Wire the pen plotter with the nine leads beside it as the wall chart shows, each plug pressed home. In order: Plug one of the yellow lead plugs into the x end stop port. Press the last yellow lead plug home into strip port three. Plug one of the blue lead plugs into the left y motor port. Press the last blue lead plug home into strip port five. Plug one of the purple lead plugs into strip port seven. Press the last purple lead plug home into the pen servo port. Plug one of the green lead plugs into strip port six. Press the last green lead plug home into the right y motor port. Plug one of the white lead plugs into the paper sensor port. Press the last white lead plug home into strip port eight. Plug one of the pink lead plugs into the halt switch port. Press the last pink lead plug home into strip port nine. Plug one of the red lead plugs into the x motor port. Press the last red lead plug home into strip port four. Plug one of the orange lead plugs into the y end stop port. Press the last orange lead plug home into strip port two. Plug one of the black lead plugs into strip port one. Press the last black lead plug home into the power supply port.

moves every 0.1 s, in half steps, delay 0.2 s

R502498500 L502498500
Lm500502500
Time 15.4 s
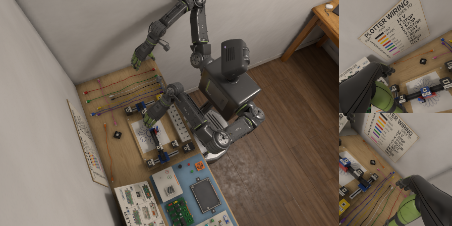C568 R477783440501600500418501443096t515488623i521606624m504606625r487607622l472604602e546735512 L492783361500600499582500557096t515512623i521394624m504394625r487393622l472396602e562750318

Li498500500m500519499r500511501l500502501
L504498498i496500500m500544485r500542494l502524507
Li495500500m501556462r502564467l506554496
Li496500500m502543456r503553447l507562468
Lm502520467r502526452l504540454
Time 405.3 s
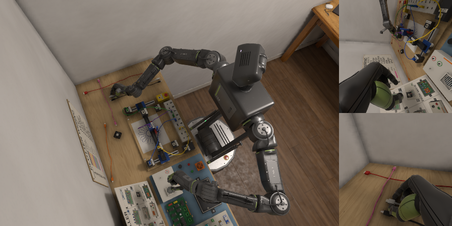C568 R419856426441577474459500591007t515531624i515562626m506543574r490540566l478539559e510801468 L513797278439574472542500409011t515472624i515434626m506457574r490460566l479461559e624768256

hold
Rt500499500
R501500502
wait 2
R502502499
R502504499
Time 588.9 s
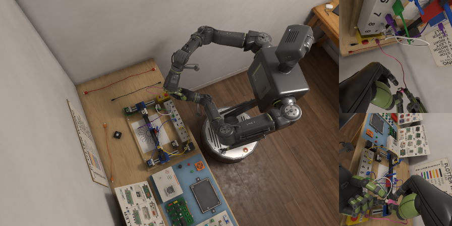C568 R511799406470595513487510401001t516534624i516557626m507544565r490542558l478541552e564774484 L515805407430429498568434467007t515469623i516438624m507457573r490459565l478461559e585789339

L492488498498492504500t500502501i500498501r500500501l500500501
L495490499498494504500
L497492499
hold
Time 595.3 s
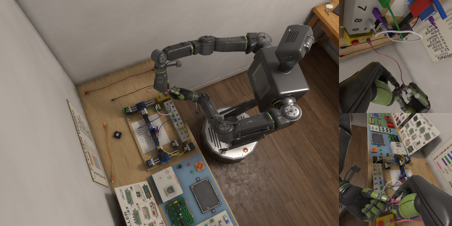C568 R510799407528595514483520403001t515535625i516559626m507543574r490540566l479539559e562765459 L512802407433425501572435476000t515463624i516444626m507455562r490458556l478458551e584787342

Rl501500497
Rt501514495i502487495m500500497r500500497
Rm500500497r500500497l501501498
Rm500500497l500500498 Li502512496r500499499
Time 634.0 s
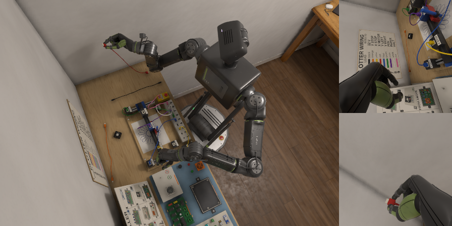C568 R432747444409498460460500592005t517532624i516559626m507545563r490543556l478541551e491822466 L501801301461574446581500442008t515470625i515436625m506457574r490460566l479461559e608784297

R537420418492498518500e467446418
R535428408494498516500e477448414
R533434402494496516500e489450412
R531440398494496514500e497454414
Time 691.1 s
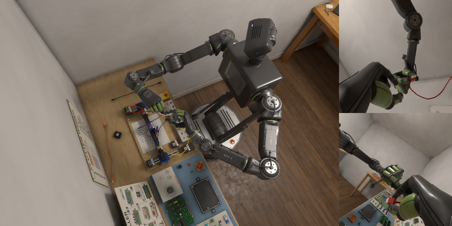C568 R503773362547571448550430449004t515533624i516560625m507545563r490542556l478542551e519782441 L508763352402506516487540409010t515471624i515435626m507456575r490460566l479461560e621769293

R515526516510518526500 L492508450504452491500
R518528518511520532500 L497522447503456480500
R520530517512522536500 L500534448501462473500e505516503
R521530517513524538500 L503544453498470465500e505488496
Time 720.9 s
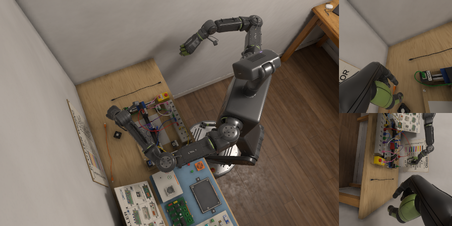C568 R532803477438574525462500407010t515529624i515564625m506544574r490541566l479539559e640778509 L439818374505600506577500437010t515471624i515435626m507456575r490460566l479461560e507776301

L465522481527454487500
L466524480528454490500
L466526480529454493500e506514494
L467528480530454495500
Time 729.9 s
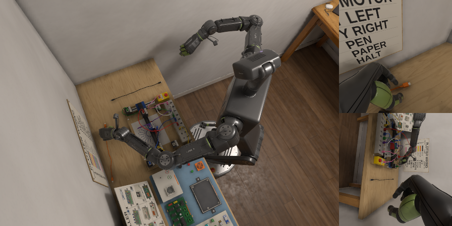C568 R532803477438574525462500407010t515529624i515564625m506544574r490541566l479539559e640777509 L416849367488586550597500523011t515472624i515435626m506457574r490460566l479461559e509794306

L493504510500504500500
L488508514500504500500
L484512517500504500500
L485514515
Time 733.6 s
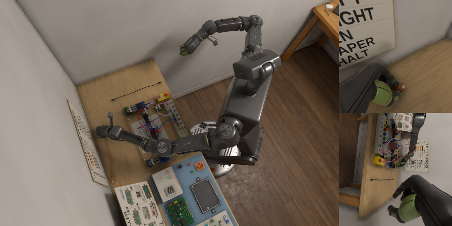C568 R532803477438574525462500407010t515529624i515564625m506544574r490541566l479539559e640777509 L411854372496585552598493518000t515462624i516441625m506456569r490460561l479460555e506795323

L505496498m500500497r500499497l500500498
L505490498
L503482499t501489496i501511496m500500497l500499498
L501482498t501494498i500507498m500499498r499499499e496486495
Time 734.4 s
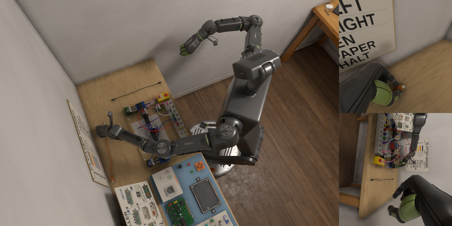C568 R532803477438574525462500407010t515529624i515564625m506544574r490541566l479539559e640777509 L412852372497585552598492518000t515463624i516440625m507455563r490458557l478459551e506793320

L503494499
L503488499
L504476497497500505500
L506468497495500513500
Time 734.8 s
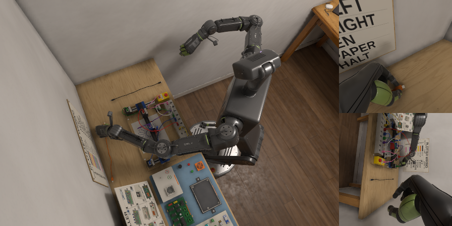C568 R532803477438574525462500407010t515529624i515564625m506544574r490541566l479539559e640777509 L412851372497585552598492518000t515463624i516440625m507455564r490458557l478459552e506793320

L507458495495502513500
L510452489494504506500
L513446484491506500500
L518444475486508497500
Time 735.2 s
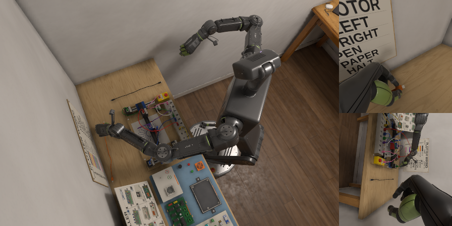C568 R532803477438574525462500407010t515529624i515564625m506544574r490541566l479539559e640777509 L412844371491587549598500518000t515463624i516440625m507455564r490458557l478459552e506791314

L523440469481510497500m500500501
L529438463477512497500t501492498i501508498m499500500
L532438456471516498500t501491497i501509497m500500499r500500499l500499499
L537438452467518498500t502489497i502511497
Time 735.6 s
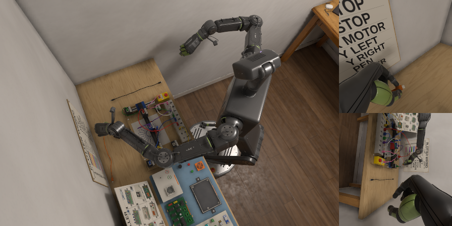C568 R532803477438574525462500407010t515529624i515564625m506544574r490541566l479539559e640777509 L416833366495592539599500512000t515463624i516440625m507456565r490458557l478459552e506785307

L539436448463520497500t502488496i502512496r500499499e508454468
L542432445462522498500t502486495i502513495e508452468
L542428445461526502500m500499499e515454463
L541424447460528504500i502513495r500500499
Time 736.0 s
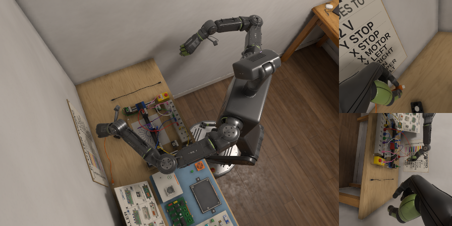C568 R532803477438574525462500407010t515529624i515564625m506544574r490541566l479539559e640777509 L424820354500599515600500498000t516463624i516441625m507456564r490457557l478458551e508776298

L541418452461530505500
L539416455465530506500t501488496
L536414458466532509500i501508497
L535412460465532511500t499502502i500498502m499502512r500503510l501503508
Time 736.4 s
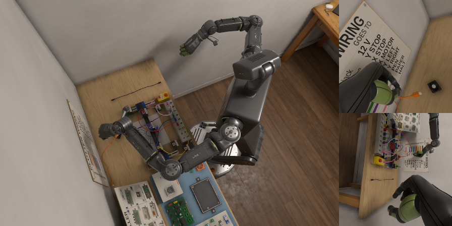C568 R532803477438574525462500407010t515529624i515564625m506544574r490541566l479539559e640777509 L433804342496599487597500478000t516457622i517446623m507455563r490457556l478458551e512767290

L536412462468532513500
L537412465470534514500t499500502i500499502l501502507
L538412479472538515500t499498501i500503501
L540418501474538516500i500504500e518474483
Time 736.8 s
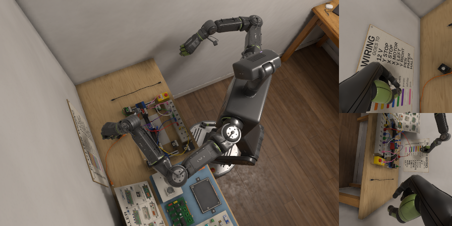C568 R532803477438574525462500407010t515529624i515564625m506544574r490541566l479539559e640777509 L440785333482592466589501455000t516459624i517444625m506457573r490460564l479461558e517761283

L527448510485524510500t500497499i500504499
Lt501491497i502509497m500500498r500500499l500500499
L500498500500502500500t501494498i501506498m501500497r500500497l501500497
hold
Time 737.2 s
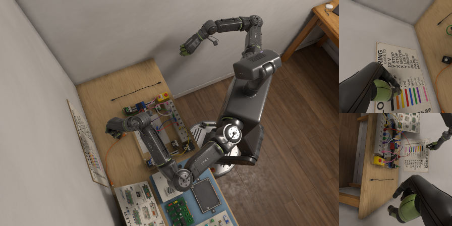C568 R532803477438574525462500407010t515529624i515564625m506544574r490541566l479539559e640777509 L445771332465584458578500437000t515458625i516446626m506457574r490460566l479461559e521757279

Lm500500497r500500497
Lm500500497r500499498l500499498
Lm500500497r500499498
Li501505498e493516505
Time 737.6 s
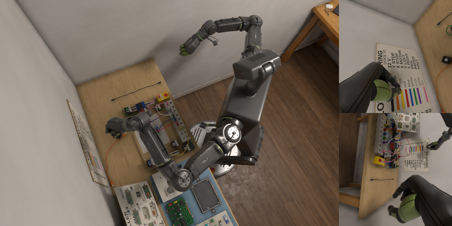C568 R532803477438574525462500407010t515529624i515564625m506544574r490541566l479539559e640777509 L445772332465584458577500436000t515457625i516447626m506457571r490460563l479461556e521757279

Le489528508
Lt500496498i501504499e488532510
Le487534511
Re500502500 Le484538517
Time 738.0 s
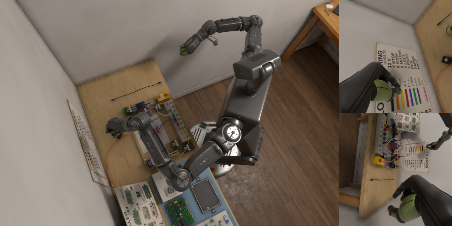C568 R532804477438574525462500407010t515529624i515564625m506544574r490541566l479539559e640777509 L445771332465584458577500436000t515457625i517446626m506457568r490459561l479460555e520760280

Le484536517
Re500500500 Le483536518
Le486538522
Re500498500 Le484540526
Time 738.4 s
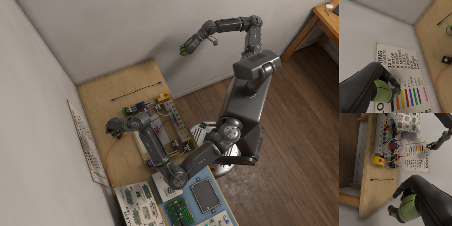C568 R532804477438574525462500407010t515529624i515564625m506544574r490541566l479539559e639778509 L445772332465584459577501436000t515458624i517447626m506457568r490459561l479460555e517767283

Le485540528
Le481542535
Le482538538
Le485544542
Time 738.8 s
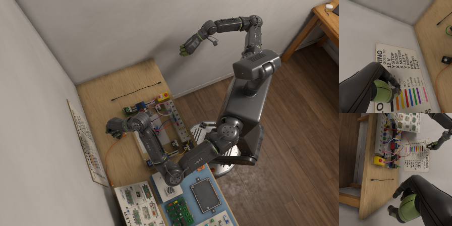C568 R532804477438574525462500407010t515529624i515564625m506544574r490541566l479539559e640777509 L445772332465584459577500436000t515458624i517447626m506457568r490459561l479460555e514776288

Le488532536
Lt500496498
Li500503498
hold
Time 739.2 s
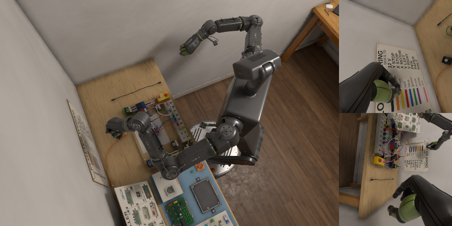C568 R532803477438574525462500407010t515529624i515564625m506544574r490541566l479539559e640777509 L445772332465584459577500436000t515458624i517447626m506457568r490459561l479460555e511784295

hold
Li501503499
Lt500499500i500499501
Lt500511502i499485503m500500501
Lt499532504i498467503m500500503r500500501l500500501
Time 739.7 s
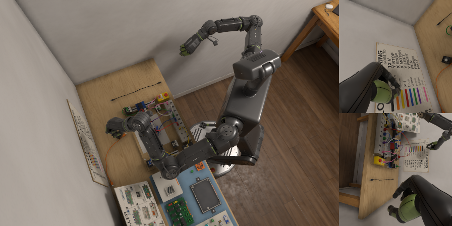C568 R532803477438574525462500407010t515529624i515564625m506544574r490541566l479539559e640777509 L445771332465584458577500436000t515458623i517446625m507457568r490459561l479460555e511784296

Lt501542502i499459499m500500505r500500502l500500502
Lt501542498i500463495m500500502
Lt501529495m500500502r500500502l500500502
Lt500517496i500485496m500500502r500500502l500500502
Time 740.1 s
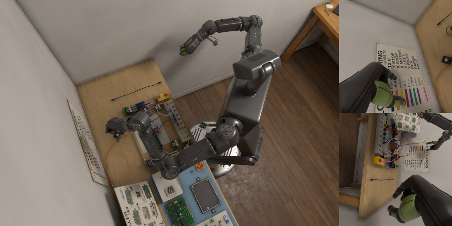C568 R532803477438574525462500407010t515529624i515564625m506544574r490541566l479539559e640777509 L445771332465584458577500436041t515490627i515412628m507457572r490459562l479460556e511784296

Lr500500502
Lr500500502
Li500498499l500501501
Lt500498500i500501500
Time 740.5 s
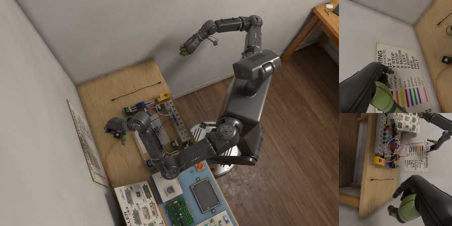C568 R532803477438574525462500407010t515529624i515564625m506544574r490541566l479539559e640777509 L445771332465584458577500436072t515513623i515394624m507457574r490459565l478460558e511784296

L500506500503500499500t500487502i500512502
L498520504505502496500t500486502i500518498
L496534507508502493500t500486499i500517496
L495542509512504490500t500488493i500514487l501500500
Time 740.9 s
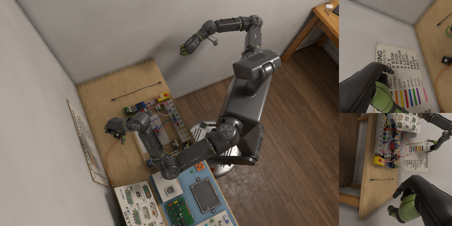C568 R532803477438574525462500407010t515529624i515564625m506544574r490541566l479539559e640777509 L445773333466585459577501436063t515506624i515400625m507457574r490459566l478461559e511785296

L493554512515504488500t500488487i501512485
L493562514516504486500t501489484i501510488
L490572515517506484500t501489488i501510494
L489580517518506483500t501488493i501509499
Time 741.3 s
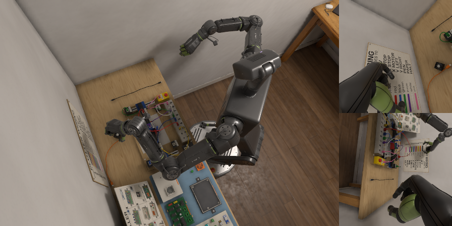C568 R532803477438574525462500407010t515529624i515564625m506544574r490541566l479539559e640777509 L443783336472591468575500434035t515489616i516422611m507457574r490459566l479461559e512789296

L489584517518506483500t501490498
L490586519518506483500t501490499i500505500
L491586518518506483500t500498500i500501499
L491588518517504484500t500498498i501507497m500500498r500500499l500500499
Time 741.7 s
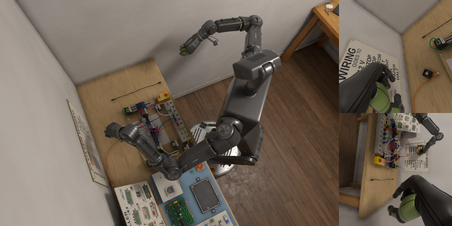C568 R532803477438574525462500407010t515529624i515564625m506544574r490541566l479539559e640777509 L441799339482596480573500431019t516478607i517431608m507457574r490459566l479461559e515797296

L492586519517504484500t500501500i500502500m499500500r500501500l500500501
L493588517516504486500t501498500i500502501
L496588516514506487500t500498500i500502500m500500501l500500501
L496588516512504486500t501487496i502512495m500500498r500499498l500500498
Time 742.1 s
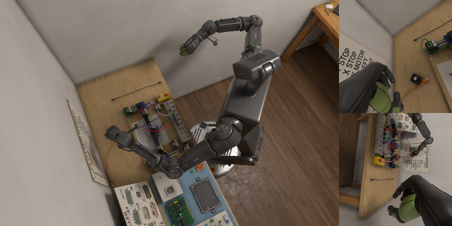C568 R532803477438574525462500407010t515529624i515564625m506544574r490541566l479539559e640777509 L439821345495600495570500428012t517474606i518436607m506457573r490460565l479461559e517804299

L497582514511504488500t500499500i500501500m500499500r500499500l500500499
L500574513509502491500t500501501i499497502m500500501
L502564510507502495500l500500501
L504554509m500500501
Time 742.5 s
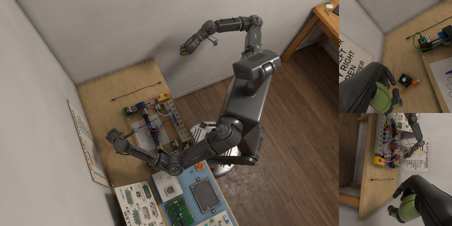C568 R532803477438574525462500407010t515529624i515564625m506544574r490541566l479539559e640777509 L438839349505600504567500426003t517467605i519441606m506456573r490459565l479461559e519810303

L504544505503500499500
L505534503501500498500
L504520502
hold
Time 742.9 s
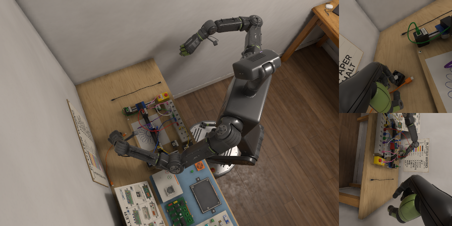C568 R532803477438574525462500407010t515529624i515564625m506544574r490541566l479539559e640777509 L439851351508599507567500425010t517471606i518436608m506457574r490459566l479461560e520814306

L503500499
hold
hold
L504496502
L509496509499502502500
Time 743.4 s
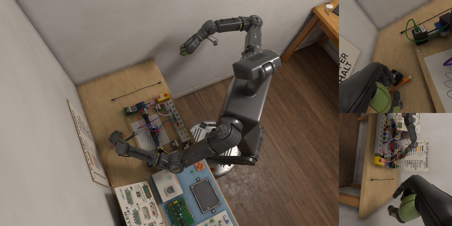C568 R532803477438574525462500407010t515529624i515564625m506544574r490541566l479539559e640777509 L439853351508599507567500425010t517471606i518436608m506456574r490459566l478461560e521815307

L513498518497502505500
L515498524495502504500
L516500529495504504500
L518504530494504506500
